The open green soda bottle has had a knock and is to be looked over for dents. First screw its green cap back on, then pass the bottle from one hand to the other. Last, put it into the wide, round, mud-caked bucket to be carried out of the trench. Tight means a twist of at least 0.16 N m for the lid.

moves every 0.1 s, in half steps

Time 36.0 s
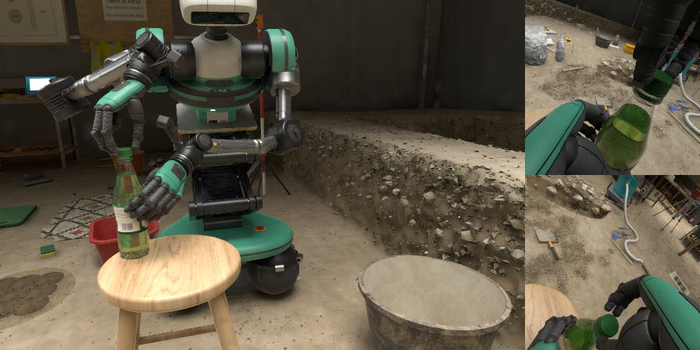C513 R425526438500600500434500425033t515522624i524570625m507571625r490540562l478540556e370502495 L428557438424557471464500593053t515486624i521419625m504418625r487424622l473422609e516537536

R500500502500458500500t499494500i500506500m500506500
R502502502500422500500r500500502
R501500504500408500500t500497500i500503500r500500502l501500501
R499498504498404500500r500500502e427458557
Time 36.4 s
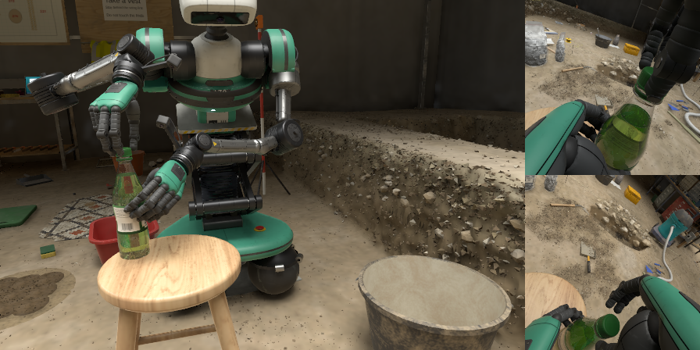C513 R426527438499600501483501401045t515517624i524576625m507577625r490540565l479540558e360498502 L428557438424557471464500593053t515486624i521419625m504418625r487424622l473422609e516537536

R499498504498404500500l500500501
R497496503498404498500l500499501
R498496502498406498500
R498496500497406497500
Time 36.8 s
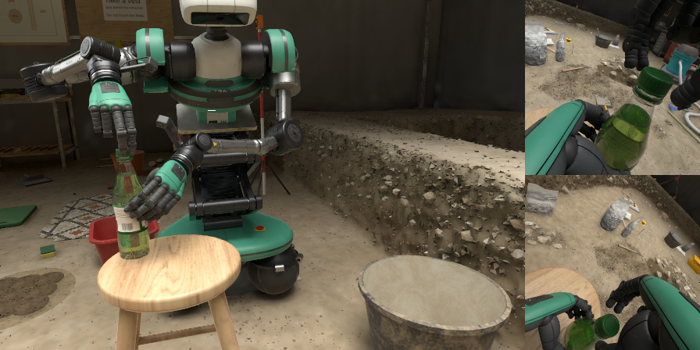C513 R425527439499600501551501414045t515517624i524577625m507577625r490540566l479539559e349491512 L428557438424558471464500593053t515486624i521419625m504418625r487424622l473422609e516537536

R498498500498406500500
R496498499498406500500
R497498497498406498500
R498498498498406498500t500504500i500497500m499496500
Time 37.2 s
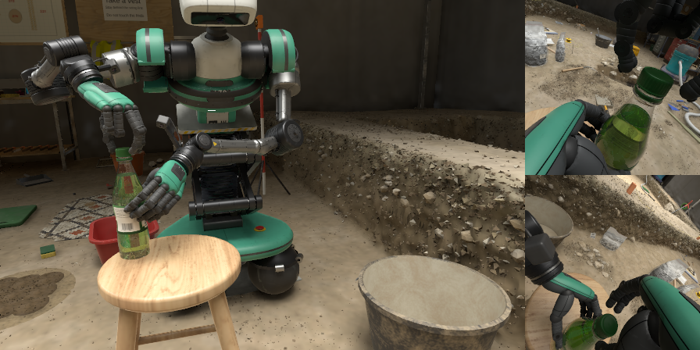C513 R425527438500600500594500467045t515517624i524577625m507577625r490540566l479539559e351493510 L428557438424558471464500593053t515486624i521419625m504418625r487424622l473422609e516537536

R500498500498404500500t500506499i500498500m499497499e549522448
R500498500498412500500t501519497i499491499m499491498r500500498l500501498
R500498500498448500500t500503500i500498500m500498500r499500500l501500500
R500500502500482502500t501511498i499494499m500494499r500500499l500500499
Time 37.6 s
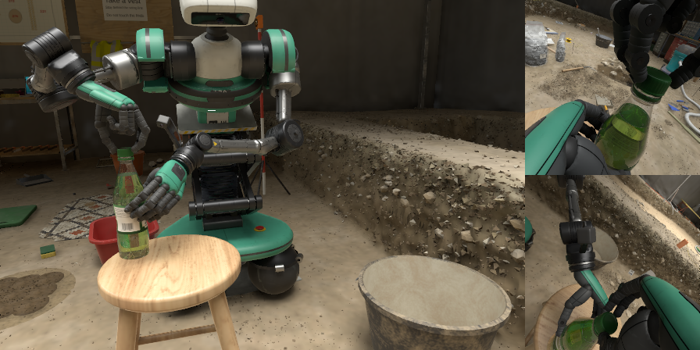C513 R425527438501600500599499516029t515526624i524571625m506571624r490540565l479539559e360496500 L428557438423557471464500593053t515486624i521419625m504418625r487424622l473422609e516538536

Rt499492501i500502501m501503501r500500501l500500501
Rt499495501i500499501m500499501 L500500500
Rt500506499i500498500m500497500
Rt502525493i499489497m500489496r500501498l501500498
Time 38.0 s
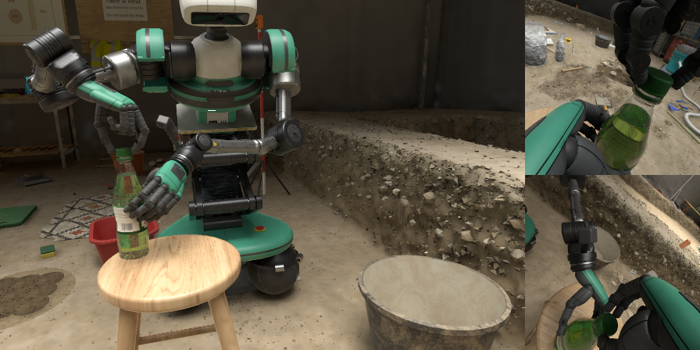C513 R425527438500600500599500517027t515527624i523569625m506569625r490540566l478539559e361496500 L428557438423557471464500593053t515486624i521419625m504418625r487424622l473422609e516537536

R500498500t504538485i498482494m499483493r500500497
Rt504536484i498482494m499482492r500500497l501500497
Ri498481494m499481492r500500497
Rr500500497l501500498
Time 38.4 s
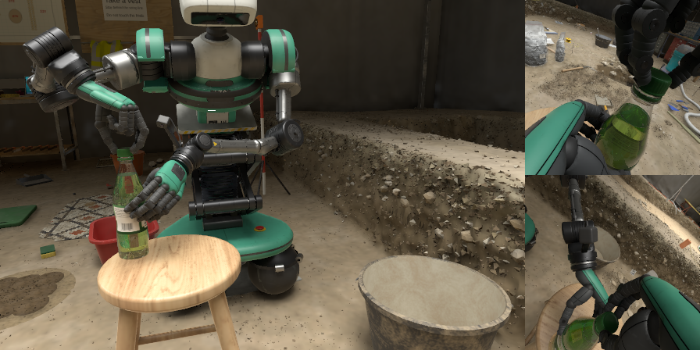C513 R425527438500600500599500517023t515530623i524568625m505568624r490540562l479539556e361496500 L428557438423557471464500593053t515486624i521418625m504418625r487424622l473422609e516537536

Rr500500497l500500498 Lt503466491i498521496r501503500
Rr500500497l500500498
hold
Rr500501497l500501498
